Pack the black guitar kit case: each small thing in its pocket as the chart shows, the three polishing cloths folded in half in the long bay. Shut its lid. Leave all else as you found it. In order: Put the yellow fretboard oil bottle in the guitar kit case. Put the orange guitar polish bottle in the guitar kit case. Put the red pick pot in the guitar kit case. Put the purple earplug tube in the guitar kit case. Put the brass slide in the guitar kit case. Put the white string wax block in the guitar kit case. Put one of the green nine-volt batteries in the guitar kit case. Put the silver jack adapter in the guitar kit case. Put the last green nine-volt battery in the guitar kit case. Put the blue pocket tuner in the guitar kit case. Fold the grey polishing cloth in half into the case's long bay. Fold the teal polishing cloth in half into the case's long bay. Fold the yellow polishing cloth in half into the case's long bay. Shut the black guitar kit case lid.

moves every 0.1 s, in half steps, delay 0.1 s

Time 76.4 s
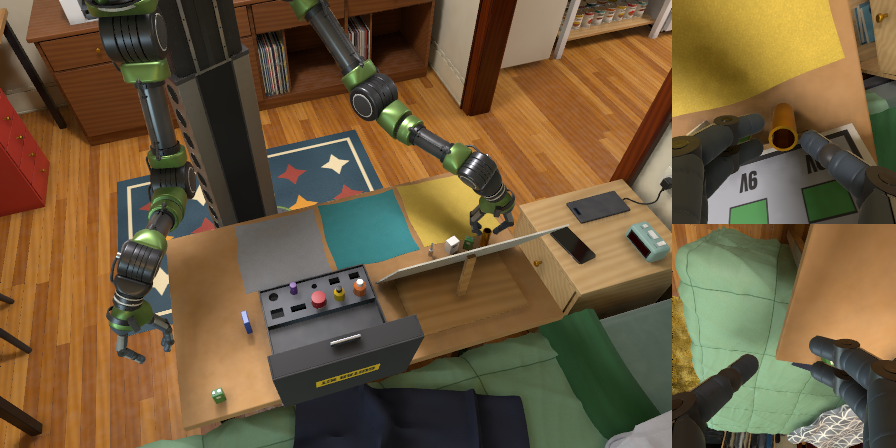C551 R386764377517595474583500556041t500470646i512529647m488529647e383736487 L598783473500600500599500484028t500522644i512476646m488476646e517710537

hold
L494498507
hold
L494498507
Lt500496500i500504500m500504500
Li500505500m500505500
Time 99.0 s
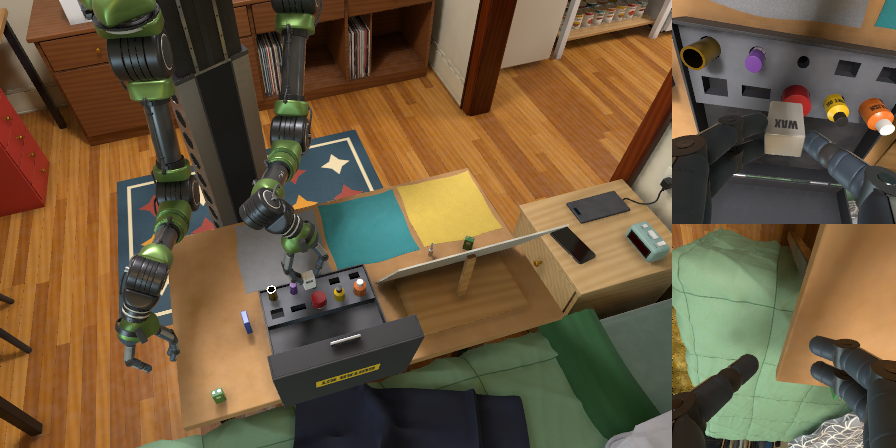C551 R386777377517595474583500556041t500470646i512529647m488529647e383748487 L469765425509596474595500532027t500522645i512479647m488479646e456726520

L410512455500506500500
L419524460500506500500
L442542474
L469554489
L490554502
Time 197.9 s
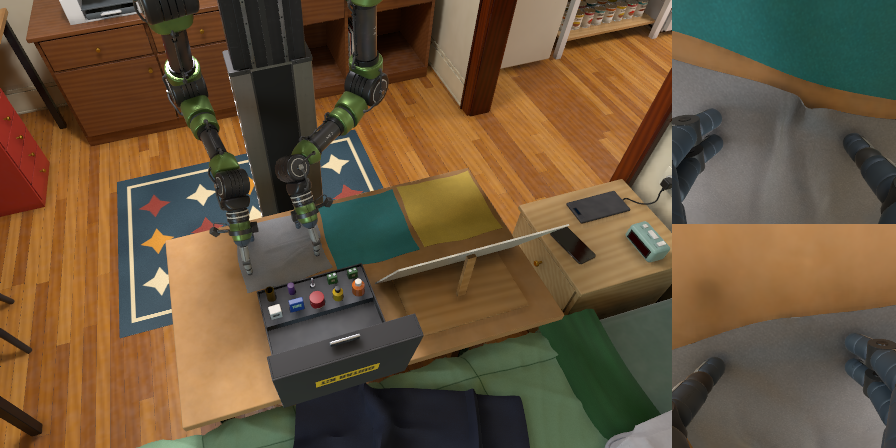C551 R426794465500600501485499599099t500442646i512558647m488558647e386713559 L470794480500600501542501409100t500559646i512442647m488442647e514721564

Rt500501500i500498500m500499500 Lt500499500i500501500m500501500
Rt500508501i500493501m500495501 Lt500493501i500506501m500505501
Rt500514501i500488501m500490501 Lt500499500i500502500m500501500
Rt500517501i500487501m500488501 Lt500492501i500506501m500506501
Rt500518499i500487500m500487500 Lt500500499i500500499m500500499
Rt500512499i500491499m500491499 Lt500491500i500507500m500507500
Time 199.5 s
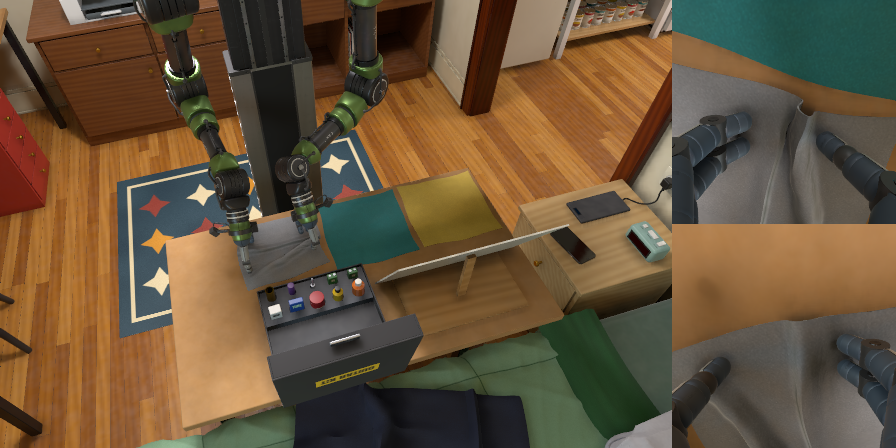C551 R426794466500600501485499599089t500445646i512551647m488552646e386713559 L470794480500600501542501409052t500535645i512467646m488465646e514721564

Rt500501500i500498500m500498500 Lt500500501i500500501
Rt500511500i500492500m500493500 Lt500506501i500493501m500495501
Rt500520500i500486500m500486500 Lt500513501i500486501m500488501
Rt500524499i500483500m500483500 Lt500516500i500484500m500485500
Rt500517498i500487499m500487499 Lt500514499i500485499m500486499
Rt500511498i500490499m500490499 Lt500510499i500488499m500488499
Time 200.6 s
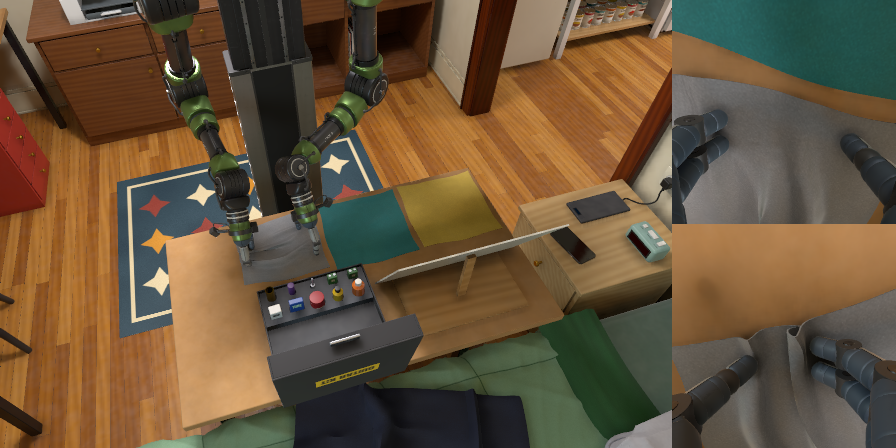C551 R426794465500600501485499599042t500470644i512528646m488529646e386713559 L470794480500600501542501409090t500555645i512448646m488448646e514721564

Lt500484500i500511500m500511500
hold
Li500507499m500507499
Lt500495500i500506500m500506500
Lm500505500
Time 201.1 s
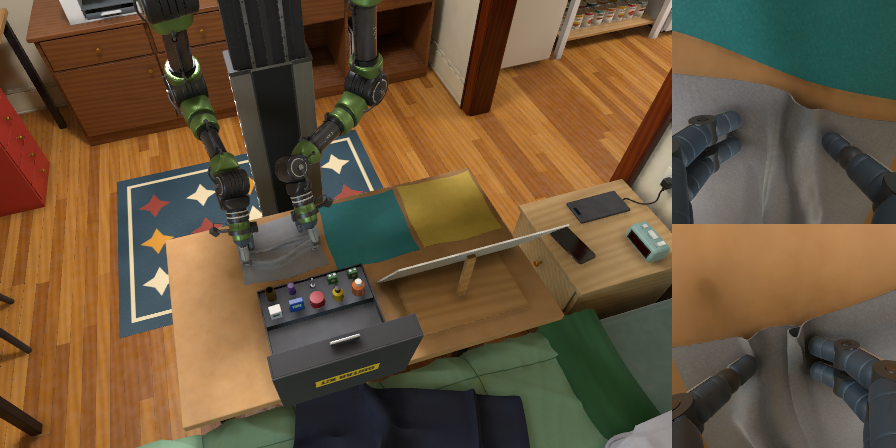C551 R426794465500600501485499599041t500470645i512528646m488529647e386713559 L470794480500600501542501409063t500539645i512459646m488459646e514721564

Li500504500m500504500
Rt500499501i500500501 L499498503t500502500i500499500m500499500
L498494505t500504500i500498500m500497500
L495496515497500499500t500513500i500489500m500489500
Ri500499500 L490500524496500500500m500489500
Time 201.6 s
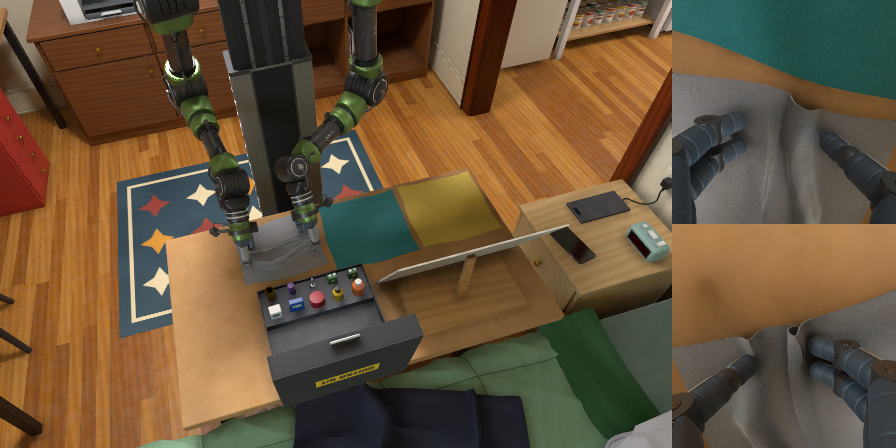C551 R426794465500600501485499599041t500470645i512528647m488528647e386713559 L470794480500600501542501409062t500540645i512461647m488461646e515721564

Rt500499500m500499500 L491504521m500492500
R502504504t500499500 L495506513
Ri500499500 L498506505
L499506503
L501506502
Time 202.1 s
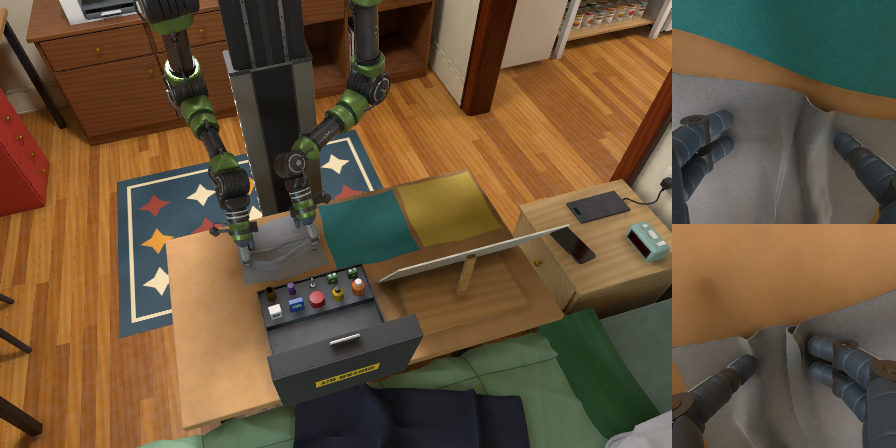C551 R426794466500600501485499599040t500470645i512527647m488528647e385713559 L469794483500600499542499409081t500550645i512452647m488452647e516721565

hold
L499506503
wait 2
Lt500499500i500501500m500501500
Lt500495500i500504500m500504500
Li500505500m500505500
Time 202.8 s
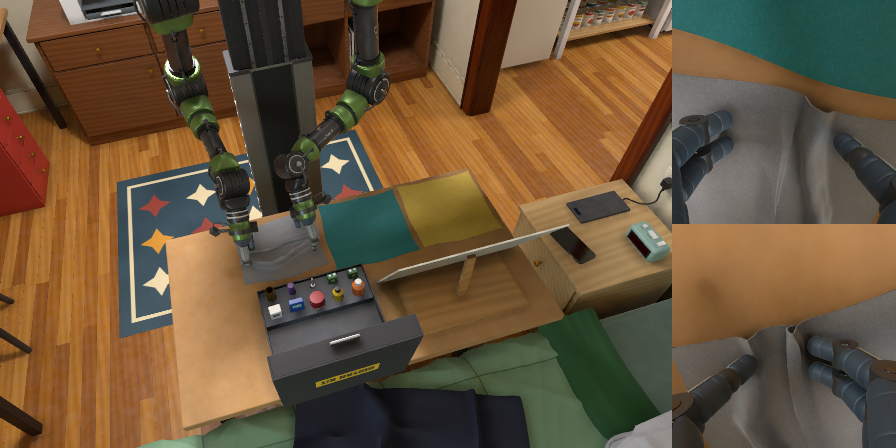C551 R426794466500600501485499599040t500470645i512527647m488527647e385713559 L469794482500600500542500409081t500549645i512451646m488452646e516721565

Lt500492500i500507500m500507500
Lt500483499i500515500m500515500
Lt500478497i500520499m500520499
Lt500482497
Li500514499m500514499
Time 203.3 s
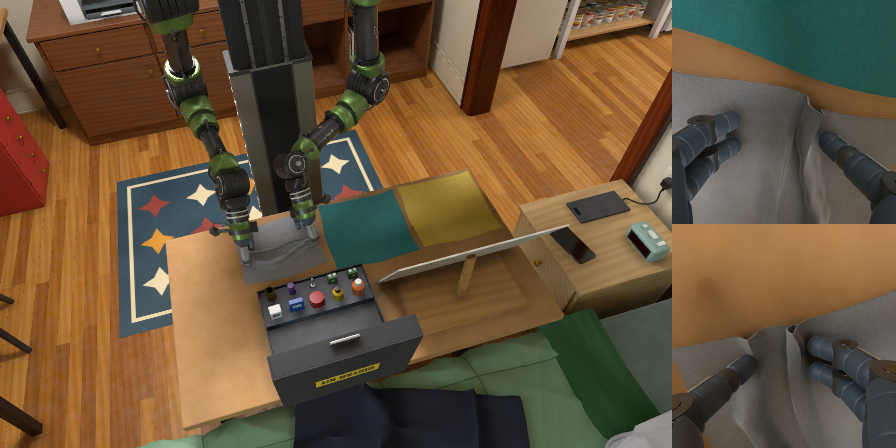C551 R426794466500600501485499599040t500470645i512527647m488527647e386713559 L469794483500600500542500409048t500529644i512464646m488464646e516721565

Lt500497500i500509499m500509499
Lt500501501i500505500m500505500
Lt500508502i500497501m500497501
Lt500514502i500490501m500491501
Lt500514502i500489501m500490501
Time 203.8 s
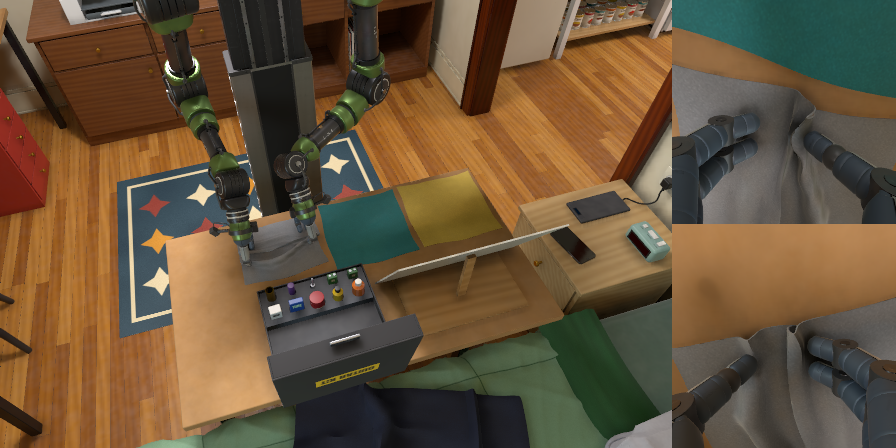C551 R426794466500600501485499599040t500470645i512527647m488527647e386713559 L469795482500600499542499409039t500528644i512472646m488471646e516721565

Lt500510501i500488501m500489501
Li500489501m500489501
Li500490501m500490501
Lt500499500i500494501m500494501
Lt500497499i500501500m500502500
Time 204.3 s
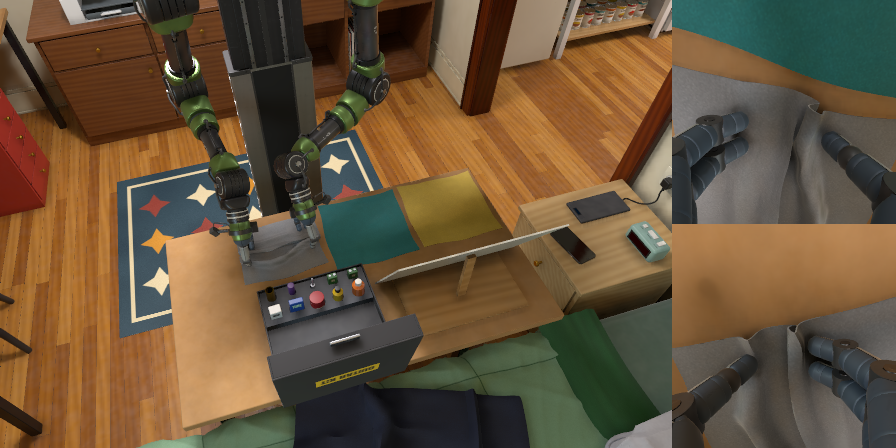C551 R426794466500600501485499599040t500470645i512527647m488527647e385713559 L469794482500600499542499409060t500540645i512462646m488462646e516721565

Lt500493499i500506500m500506500
Lt500487498i500511499m500511499
Lt500497500i500503500m500503500
Lt500493499i500507499m500508499
Lt500492499i500509499m500509499
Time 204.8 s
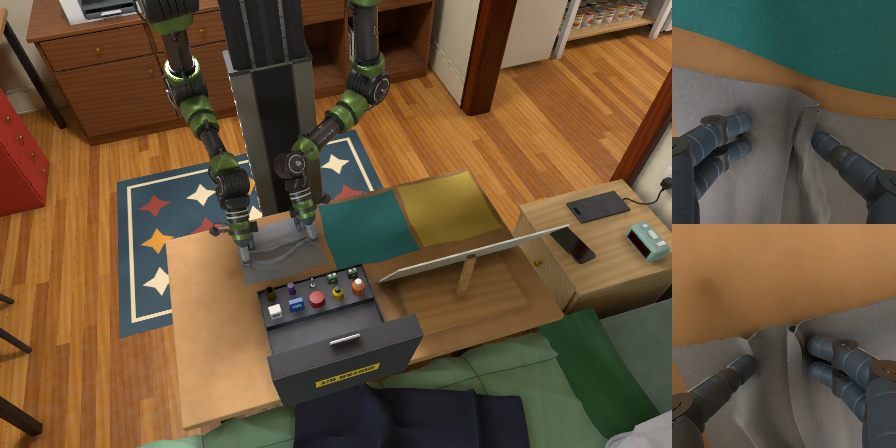C551 R426794466500600501485499599040t500470645i512527647m488527647e386713559 L469794483500600499542500409046t500531644i512467646m488467646e516721565

Lt500494500i500506500m500507500
Lt500498500
Lt500501501i500502500m500504500
Li500502500
Lt500502501i500501500m500503500
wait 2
Rt500504499i500497499m500497499 L502504499t500498500i500503500m500505500
Rt500507499i500494499m500495499 L502502499t500494498i500505499m500508499
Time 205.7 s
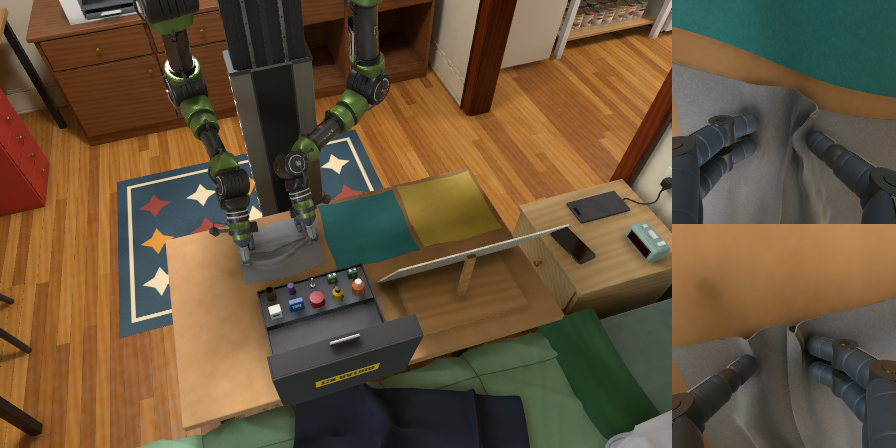C551 R426794466500600501485499599040t500470645i512527647m488527647e386713559 L469794483500600499542500409038t500527645i512472646m488470646e516721565

R500504504t500513497i500489498m500490498 L503502497t500489497i500510498m500513498
Rt500519494i500485496m500486496 L502502495t500485495i500513497m500516496
R499502507t500519494i500484496m500485496 L502500495t500483494i500515496m500516496
Rt500512496 L501500497t500489497i500511498
Rt500502501i500496500m500496500 L500500500t500497500i500504500m500504500
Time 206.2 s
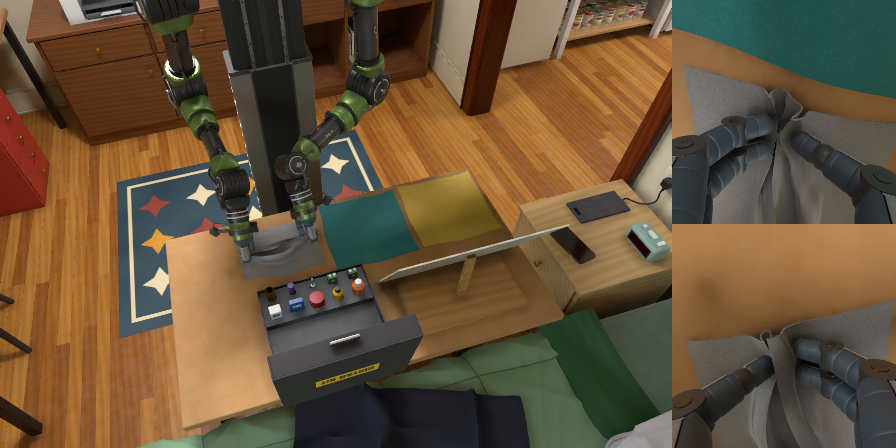C551 R426794466500600501485499599004t500490640i512512643m488512643e385713559 L469794481500600499542499409005t500509639i512487643m488487643e515721565

R502502504t500496503i500500502m500501502 Lt500503503i500499502m500499502
Rt500495504i500503503m500503503 Lt500505504i500498502
Rt500495503 Lt500505504i500497502m500497502
Rm500502501 Lt500504503
Rt500497502i500502501m500502501 Lt500503502m500498502
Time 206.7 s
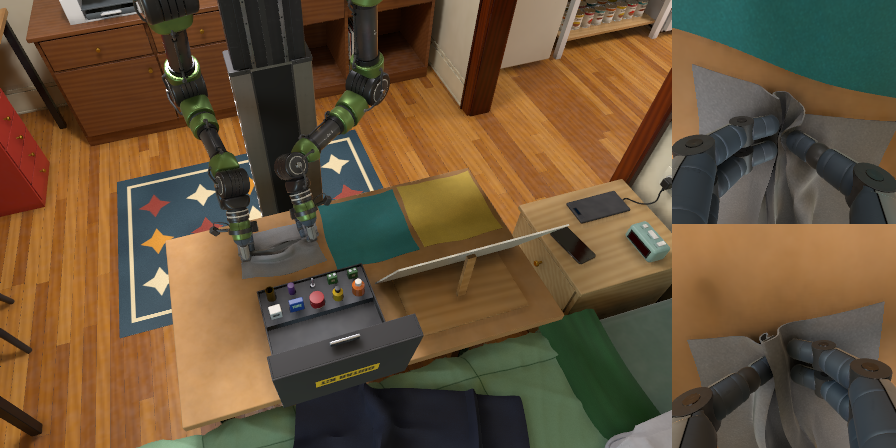C551 R426794466500600501485499599007t500487643i512511645m488512645e385713559 L469794481500600499542499409007t500511643i512487645m488488644e515721565

Rt500497502 Lt500503501i500499501
Li500499501m500499501
R499502503499500503500t500497501i500503501m500502501 L499504503t500503500i500498501m500498500
Rt500493501i500508501m500507501 Lt500506501i500494501m500494500
Rt500492501i500509501m500508501 Lt500507501i500493501m500493501
Rt500492501 Li500493501m500493501
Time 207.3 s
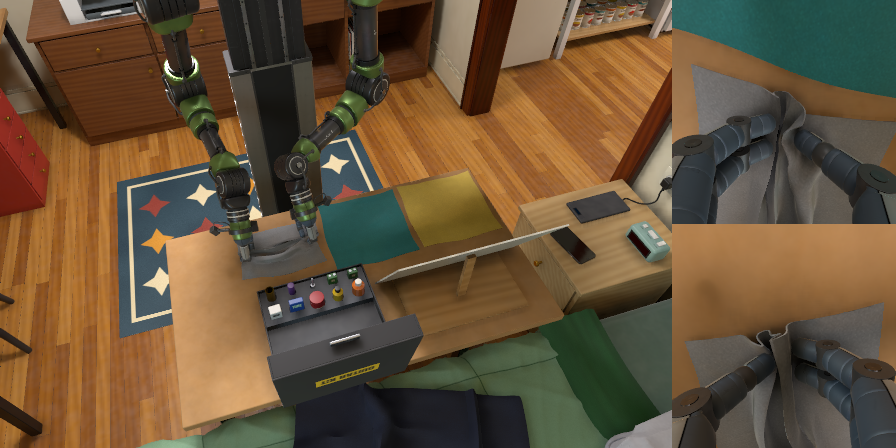C551 R426794466499600501485499599019t500482645i512518646m488518646e385713559 L469794481500600499542499409019t500519645i512483646m488482646e515721565

Rt500493501i500506500m500505500 Lt500505501i500494501m500495501
Rt500494501i500505500m500504500 Lt500503500i500495500m500495500
Lt500501500i500495500
Rt500492501i500504500m500504500 Lt500503499i500492500m500493500
Rt500492501i500502500m500502500 Lt500502500
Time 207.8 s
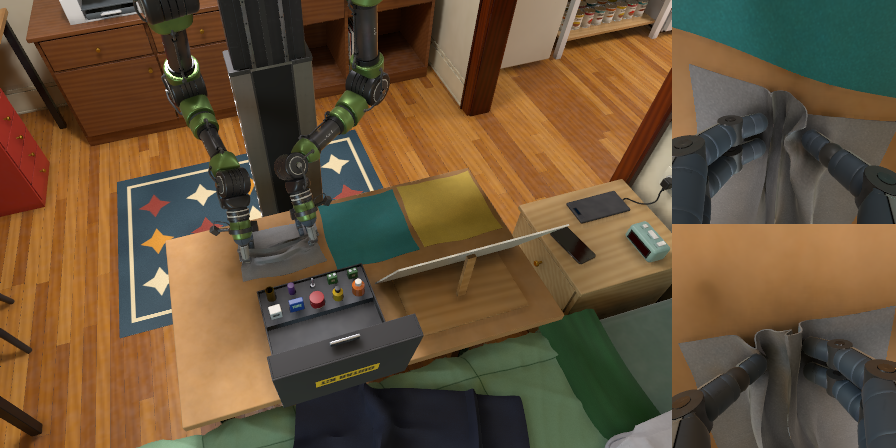C551 R426794466499600501485499599030t500477645i512524647m488523646e385713559 L469794481500600499542499409029t500523645i512477646m488477646e515721565

Rt500489500i500504500m500504500 Lt500505500i500491501m500491501
Rt500490500 Li500492501
Rt500491500m500503500 Lm500493501
Lt500501500
Rt500493500i500504500m500505500 L499504503t500503500i500493500m500493500
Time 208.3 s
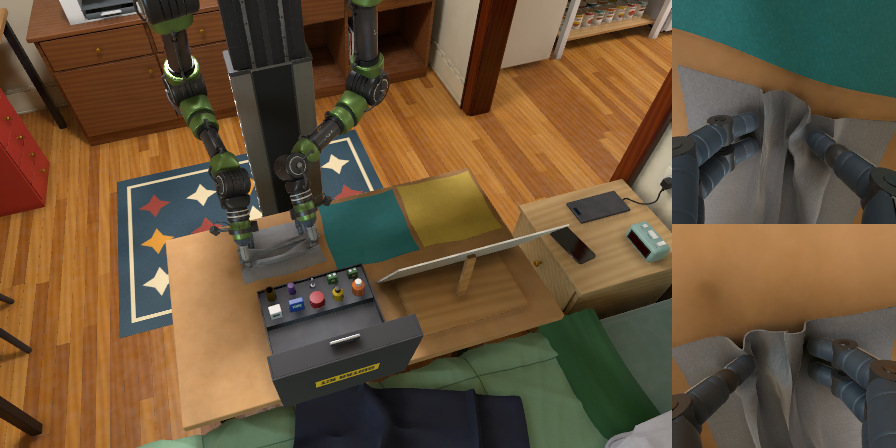C551 R426794466499600501485499599043t500467645i512527646m488527646e385713559 L469794481500600499542499409040t500528645i512471646m488471646e515721565

Ri500505500m500506500
Rt500493500i500509500m500509500 Lt500505500i500491500m500491500
Rt500495501i500508500m500508500 Li500493501
Rt500493501i500510500m500510500 Lt500505500i500491501m500491500
Ri500508500m500509500
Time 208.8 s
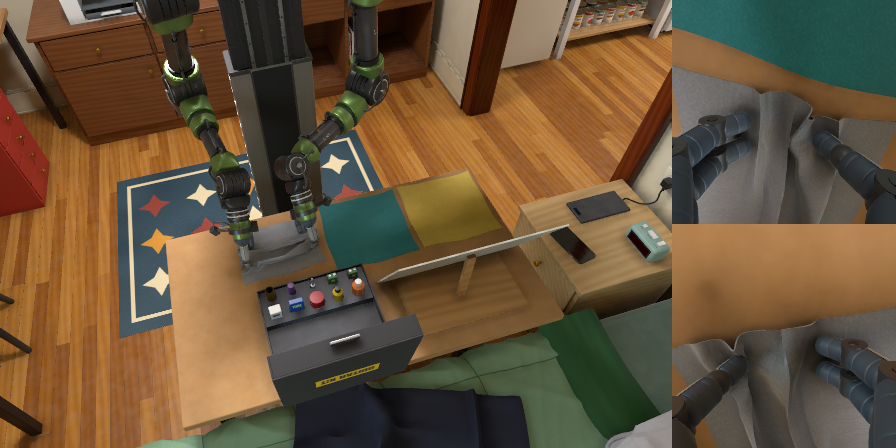C551 R426794466499600501485499599058t500461645i512536646m488536646e385713559 L469794481500600499542499409052t500533645i512465646m488464646e515721565

Rt500491500m500505500 Lt500505500i500490500m500492500
Ri500501500m500501500 Lt500504500i500490500
Rt500490499i500502500m500502500 Lt500506500i500488500m500493500
Rt500492500 L499502503500500500500
Rt500491500i500505500m500504500 Lt500506500i500489500m500493500
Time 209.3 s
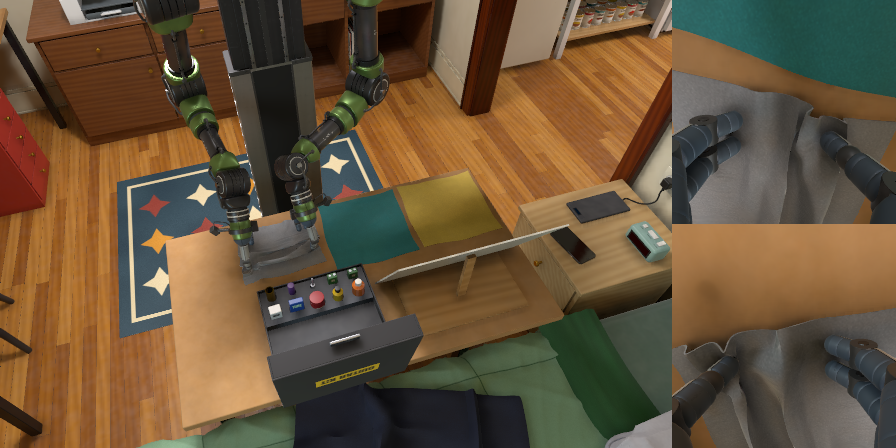C551 R426794466499600501485499599073t500451645i512541646m488542646e385713559 L469794481500600499542499409067t500540645i512457646m488455646e515721565

Rm500504500 Lt500504500
Rt500493499i500507500m500507500 Lt500505500i500491500m500494500
Ri500505500m500505500 Lm500500501
Rt500494499i500506500m500506500 Lt500505500i500494500m500500501
Rt500496500i500506500 Lt500504500i500496500
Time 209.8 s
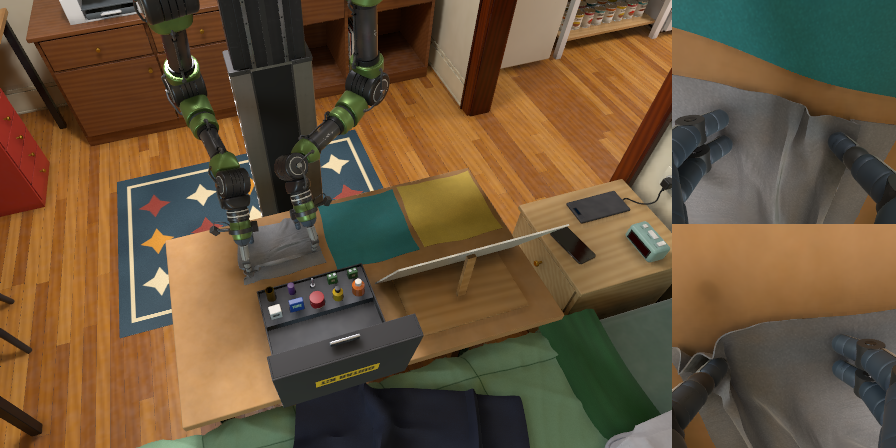C551 R426794466499600501485499599086t500444644i512547646m488548646e385713559 L469794481500600499542500409080t500546645i512447646m488450647e515721565

Rt500498500i500506500 Li500500501m500501500
Rt500500501i500503500 Lt500499500i500499500m500499500
Rt500502501i500501500 Lt500495500i500504500m500503500
Rt500503501i500498500m500498500 Lt500491500i500507500m500506500
Rt500508501i500495500m500495500 Lt500488499i500510500m500509500
Rt500512500i500492500m500491500 Lt500492499m500508500
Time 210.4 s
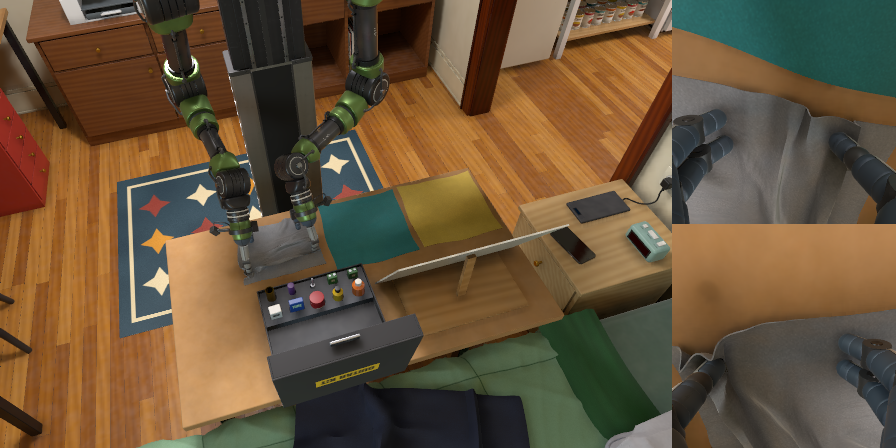C551 R426794466499600501485499599090t500443645i512551646m488550646e385713559 L469794481500600500542500409075t500543645i512449647m488452647e515721565

Rt500511500
Rt500504500i500499500m500499500 Lt500504500i500501500m500501500
Rt500496500i500506500m500508500 Lt500512501i500497500m500495500
Rt500493500i500509500m500511500 Lt500515501i500496500m500493500
Rt500492500 Li500496500m500493500
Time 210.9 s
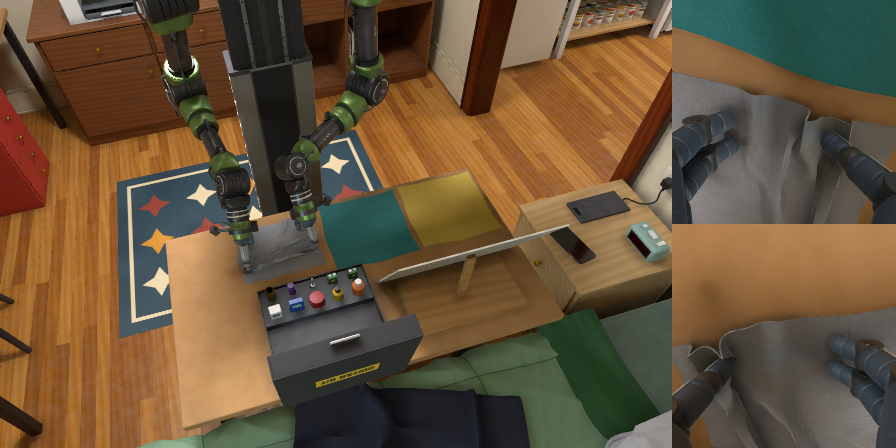C551 R426794466499600500485499599080t500451646i512548647m488547646e385713559 L469794481500600499542500409073t500544645i512452647m488455647e515721565

Rt500493500 Li500496500m500493500
Rt500495500m500502500 Lm500494500
Rt500496500 Li500497500
Rt500493499i500504500m500503500 Lt500503500i500495500m500493500
Rm500503500 Li500494500
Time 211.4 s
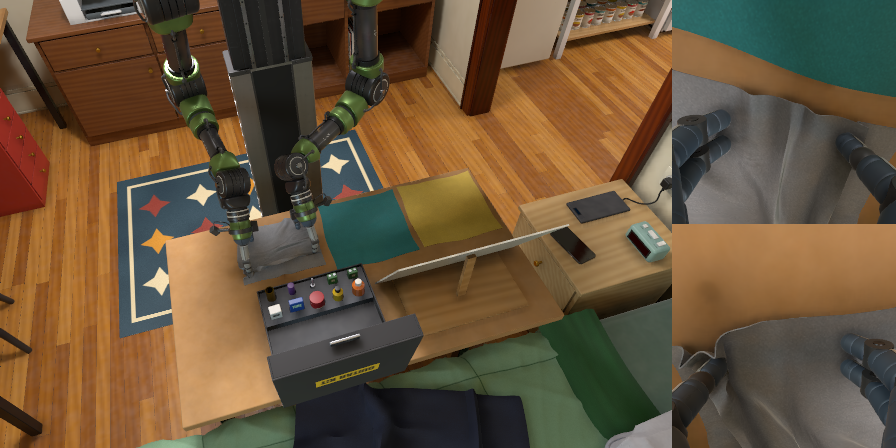C551 R426794466499600500485499599094t500443646i512554647m488554646e385713559 L469794481500600499542500409087t500552646i512448647m488448647e515721565

Rt500494499
Lm500496499
Rt500495500i500504500m500504500 Lt500503500i500495500m500494499
Rt500496500 Lm500494499
Ri500503500 Lm500498500
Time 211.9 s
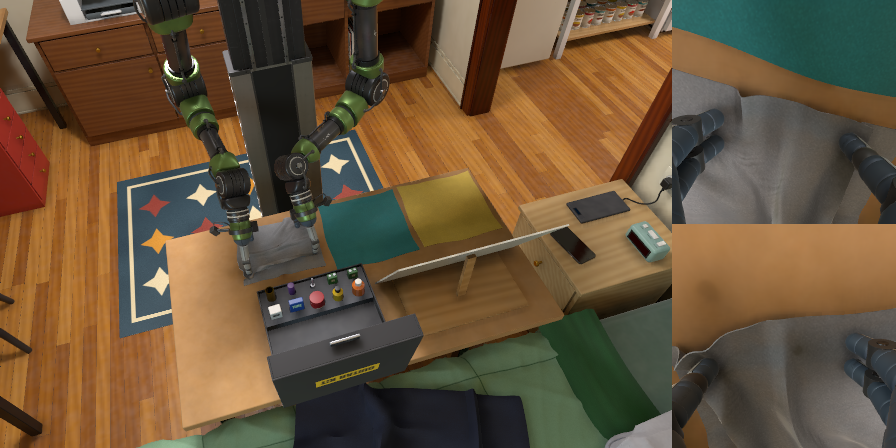C551 R426794466499600501485499599106t500435645i512559647m488559647e385713559 L469794481500600499542500409096t500556646i512443647m488441646e515721565

Rt500501500 Lm500502500
Rt500500501m500499500 Li500497500m500501501
Rt500505501i500497500m500497500 Lt500497500i500501500m500504501
Rt500509502i500494501m500494501 Lt500493500i500505500m500506501
Rt500511502i500493501m500493501 Lt500491501i500507501m500508501
Rt500508501 Lt500494500i500506500
Rt500504500i500498500m500498500 Li500505500m500505500
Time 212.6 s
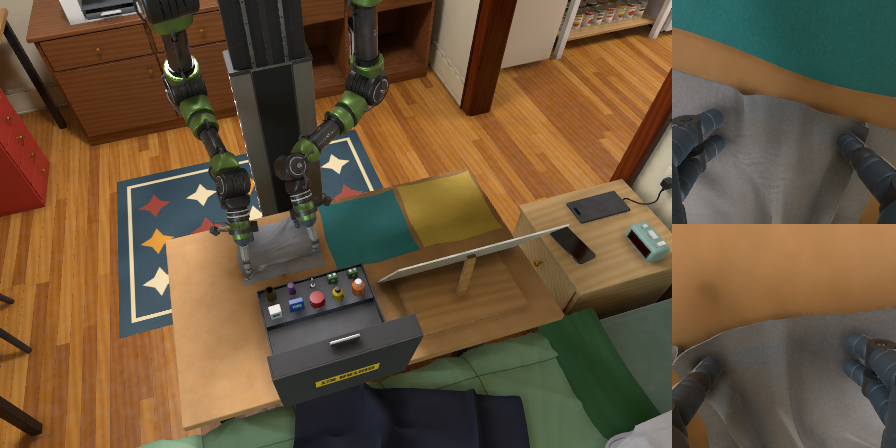C551 R426794466499600500485500599096t500442647i512555647m488554647e385713559 L469794481500600500542500409087t500550646i512445647m488445647e515721565

Rt500501500 L501504502
Lm500504500
Rt500499500
R501498502499500498500i500501499 L501498502m500503500
R501492502t500499499m500501499 L501492502497500497500t500501500
R501488502497500497500 L501488502t500502500i500501500m500501500
R501486502t500500499 L499486503t500503500
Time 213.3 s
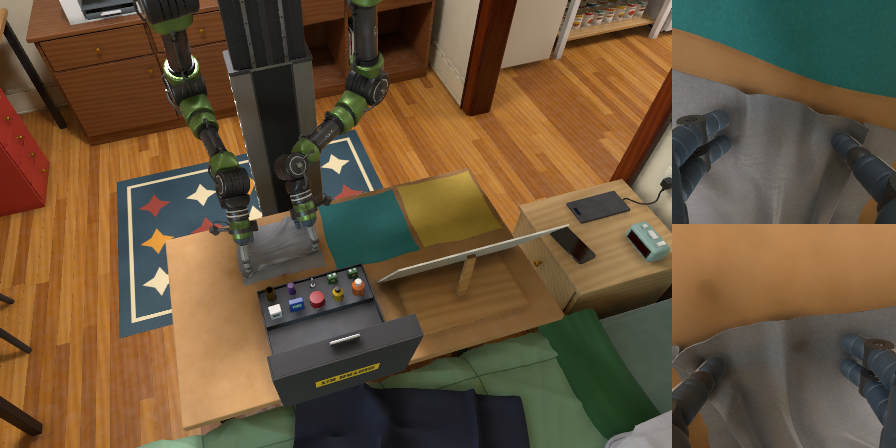C551 R426793466500600500485500599094t500442646i512554647m488554647e385713560 L470794481501600499542499409082t500548646i512449647m488450647e515721565

R501490502t500501500i500498500m500498500 L498490501t500503500
R503494501t500506501i500494501m500494501 Lt500500499i500502500m500502500
R502498499t500505500i500497500m500498500 L499498498t500497500
R503500497t500507500i500495500m500495500 L501500497t500499500i500501500m500501500
Rt500500499i500499500m500499500 Lt500497500i500502500m500502500
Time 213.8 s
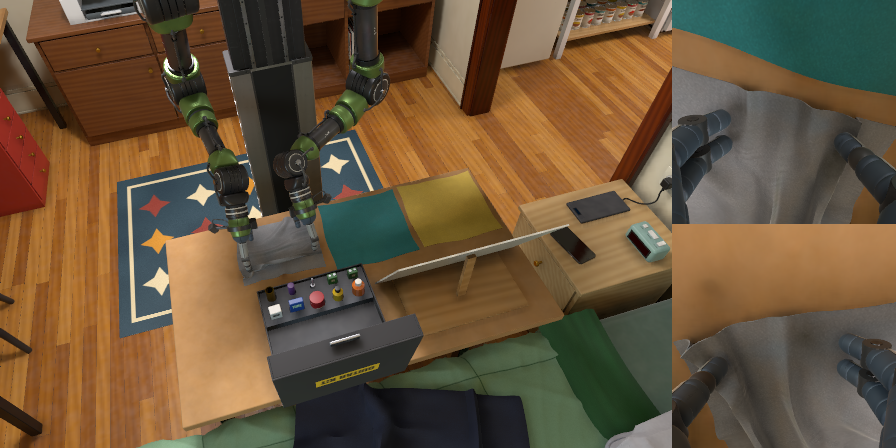C551 R426791466501600499485501599087t500447646i512551647m488551647e385713560 L470792480501600498542498409081t500549645i512450647m488451647e515721565

R502502499t500501500i500499500m500499500 L499502498t500490500i500508500m500507500
R502502499t500508500i500493500m500493500 L499502498t500496500i500504500m500505500
R502502499t500505500i500495500m500495500 Lt500496500i500505500m500505500
R502502499t500505500i500495500m500495500 L501502497i500501500m500501500
R502502499t500503500i500497500m500497500 Lt500494500i500504500m500504500
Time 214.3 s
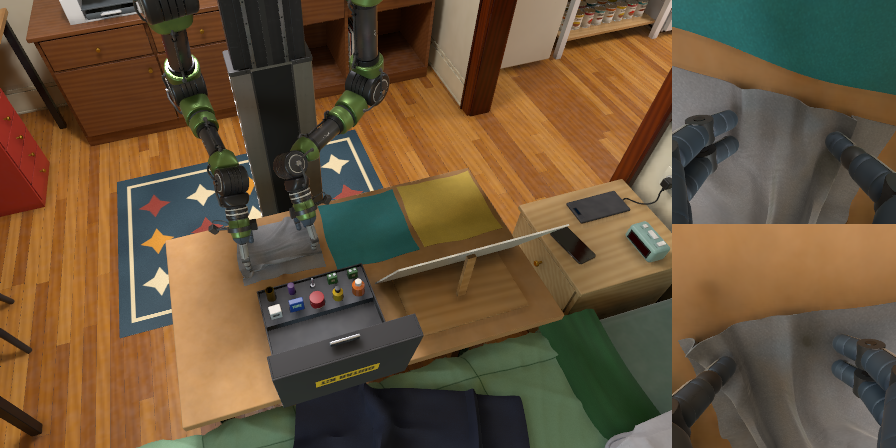C551 R427791465501600499485501599074t500453646i512545647m488545647e385713560 L470792479501600498542498409070t500543646i512455647m488456647e515721564

R501502497t500510500i500492500m500492500 L501500497t500497500i500505500m500505500
R501502497t500505500i500495500m500495500 Lt500495500
R501502497t500505500i500495500m500495500 L499500498i500505500m500505500
R502502499t500504500i500496500m500496500 L499502498t500495500i500505500m500505500
R502502499t500502500i500498500m500498500 Li500505500m500505500
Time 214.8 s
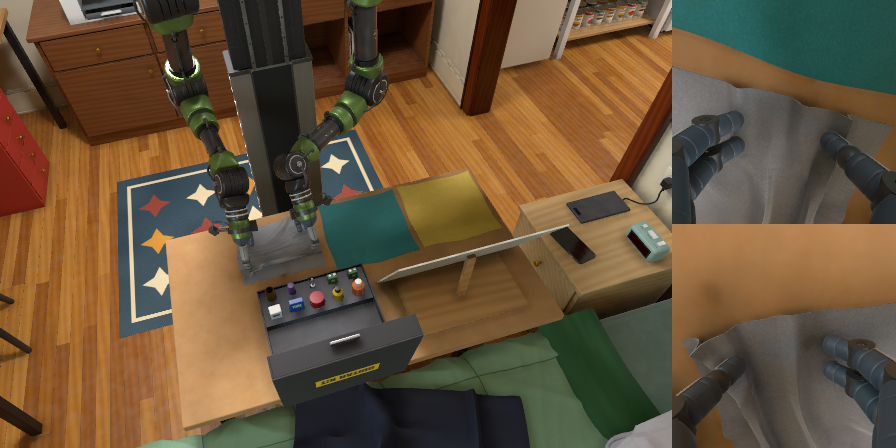C551 R427791464501600499485501599061t500460646i512539647m488538647e386713559 L470792478501600498542498409059t500537646i512461647m488462647e514721564

R502502499t500503500i500497500m500497500 L500504500t500495500i500505500m500505500
R502504499t500510498i500492499m500492499 L500504500i500505500m500505500
R502504499t500505500i500495500m500495500 L501504497t500495499i500504499m500504499
R501506497t500505500i500495500m500495500 L501504497t500487497i500510498m500510498
R501506497t500502500i500498500m500498500 L501506497t500495500i500505500m500505500
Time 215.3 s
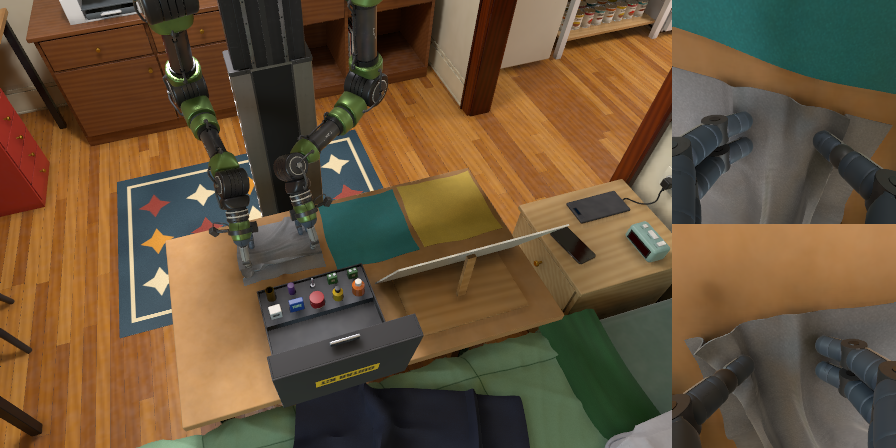C551 R427792463501600499485501599046t500468645i512532646m488532646e386714558 L470792477501600498542498409046t500531645i512468646m488469646e514721564

R502508499t500510498i500493499m500493499 L500508500i500504501m500504501
R503508501t500504500i500495500m500495500 L500510500t500499500i500502500m500502500
R501510502t500505499i500495499m500495499 L501510502t500494499i500505499m500505499
R501508502t500498501i500500501m500500501 L501508502t500501500i500501500m500501500
R501508502i500500501m500500501 L499506503t500503501
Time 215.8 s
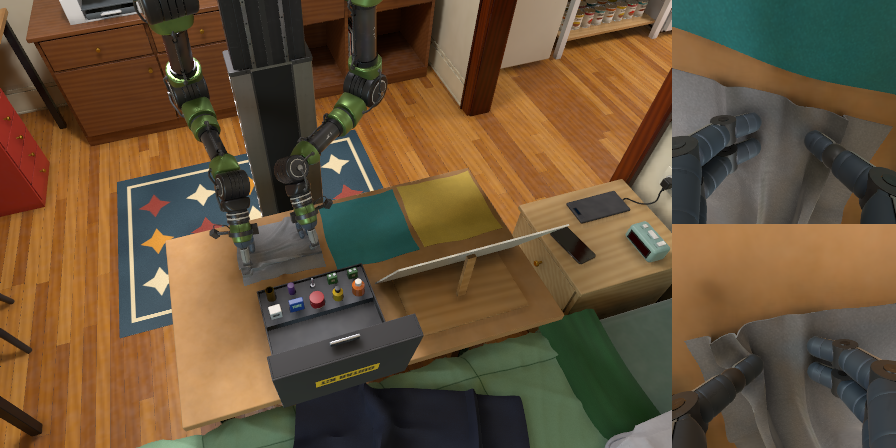C551 R427793462501600499485501599034t500475644i512526646m488526646e387714557 L470794477501600498542498409030t500523644i512475646m488476646e514721563

R501506502 L499506503m500498501
Ri500499500
R501504502
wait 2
L499504503
R502504499m500499499
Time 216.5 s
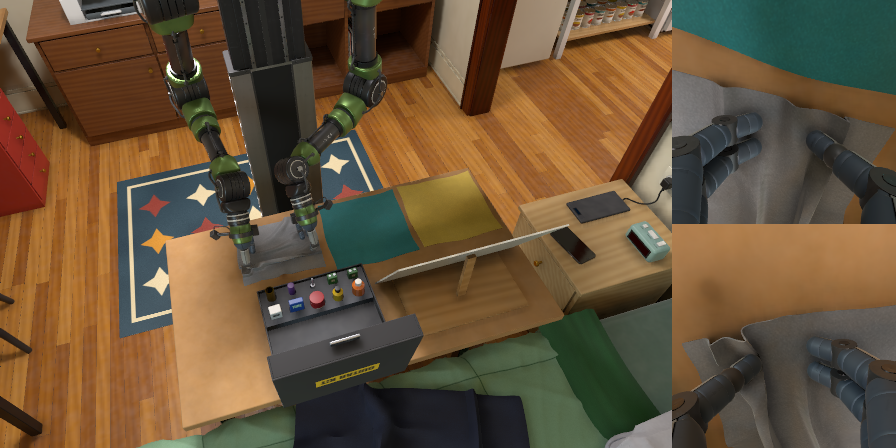C551 R427794462501600499485501599036t500473645i512527647m488526647e387714557 L470794477501600498542498409035t500527645i512474646m488475647e513721563

Lm500499500
hold
Ri500498500
Lm500498500
Ri500497499 L499504503
Rt500501501i500496500m500499501 Lt500499500m500499500
R502504499t500505499i500495499m500497500 L500504500t500496499i500503500m500503500
R503504497t500511497i500491498m500492498 L501504497t500491498i500506499m500507499
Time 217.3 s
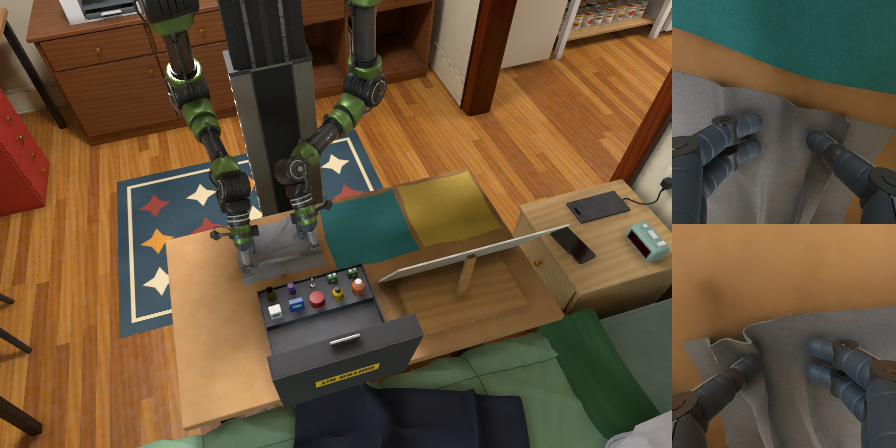C551 R427794462500600499485501599034t500474645i512526647m488526647e387714557 L470794477501600499542498409034t500526645i512474646m488475646e513721563

R502504495t500518494i500485496m500485496 L502504495t500486495i500511497m500511497
R502504495t500518494i500486496m500484496 L502504495t500481493i500518495m500516495
R502502495t500512496 L502504495t500484494i500516496m500514496
R503502497t500503500i500496500m500495500 L500500496t500492498i500509498m500508498
R501500497t500497503i500500502m500500502 L501500497t500514506i500491504m500491504
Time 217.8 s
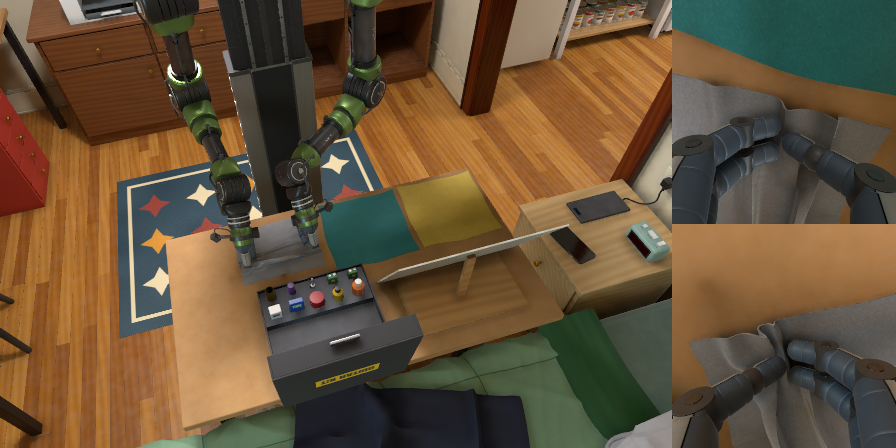C551 R428794460501600499485501599000t500494639i512511642m488509643e388715556 L471795475501600499542498409000t500505638i512491642m488492642e513721562

R501500497t500495504i500502503m500502502 L501500497t500516507
Rt500495503m500503502
Rt500497502
Rt500497502i500501501 Li500496501m500497501
Ri500502501m500502501 L501500502i500495501m500497501
Rt500498501 Li500495502m500496502
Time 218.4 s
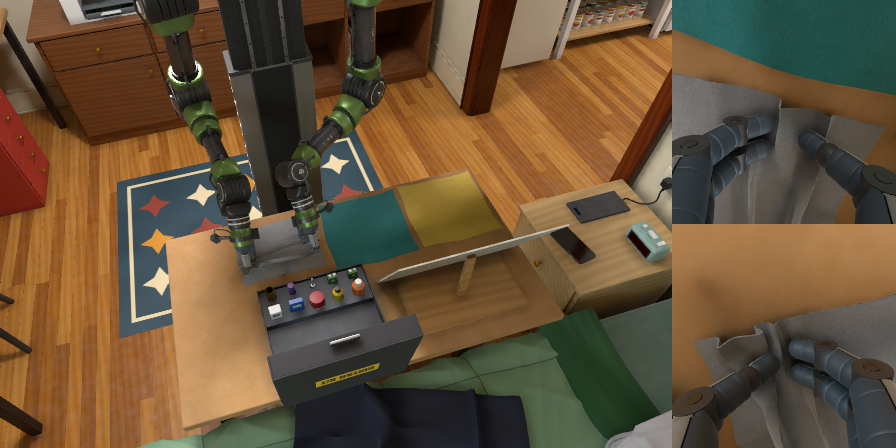C551 R428794459501600499485501599008t500487644i512513646m488512646e388715555 L471794474501600498542498409022t500520645i512482646m488481646e512721562

hold
Ri500501500 Li500497501
hold
Lt500498500i500501500m500502500
R500502504t500503499i500498499m500498499 L498504505t500496500i500505500m500506500
R499502507t500506498i500495499m500495499 L499504507
R499502507t500509497i500493498m500493498 L498504510t500496501i500505500m500506500
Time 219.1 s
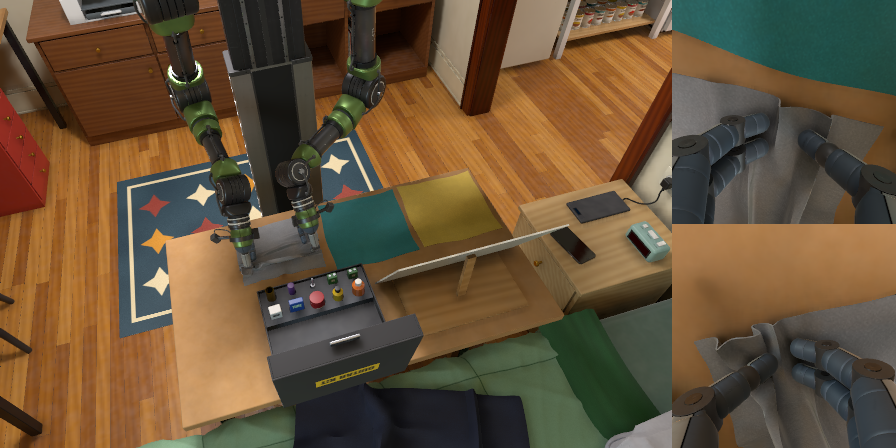C551 R428794459501600499485501599008t500487644i512513645m488512646e388715555 L471794474501600499542498409020t500518645i512481647m488482647e513721562

R499502509 L498506510t500496500i500506499m500507499
R499502509t500505498i500495498m500495498 L498506510t500495500i500506499m500507499
R499502509t500504499i500496499 L498504510t500494500i500505500m500506500
R499502507m500496499 L500504511t500495500i500505500m500506500
R499502507 L500504511t500495500i500505500m500506500
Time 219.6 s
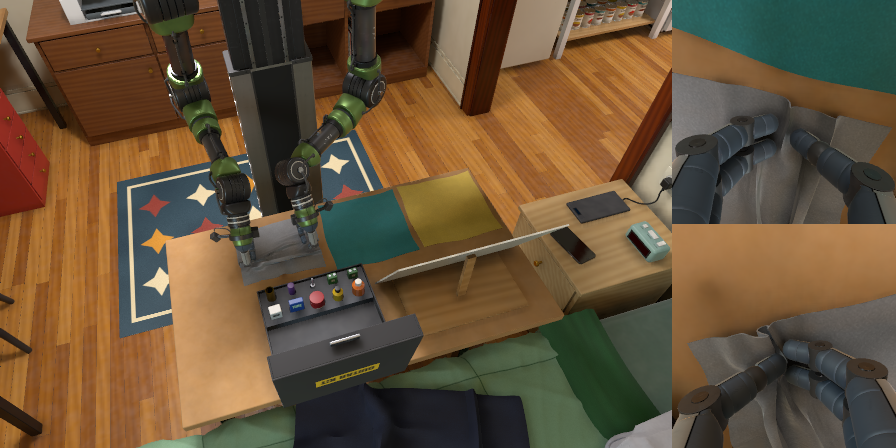C551 R428794461501600499485501599000t500493643i512508644m488508644e388715556 L470794476501600498542498409007t500512646i512488647m488488647e513721563

Ri500496499m500496499 L500504511t500494500i500505500m500507500
Rt500505498 L500504511t500495500i500505500m500506500
Rm500496499 Lt500494500i500505500m500507499
Lt500495499i500506499m500507499
Ri500495498 Lt500498499i500507499
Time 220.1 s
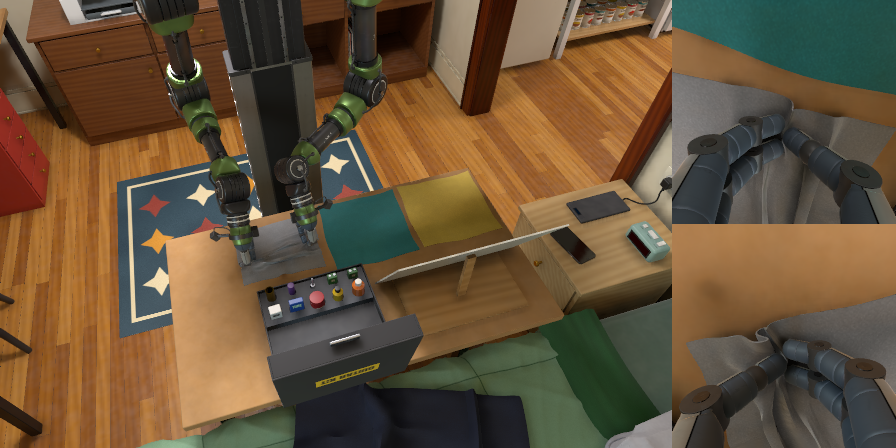C551 R427794461501600499485501599000t500494643i512508645m488507645e387715557 L470794477501600498542498409000t500508647i512493648m488494648e514721563

Rm500496498 Lt500495498i500504499m500505498
Lt500490496i500506497m500508496
L502506504t500486494i500509496m500510495
Lt500484493i500510495m500511495
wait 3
R501498502 L500502506
R501494502 L500498504
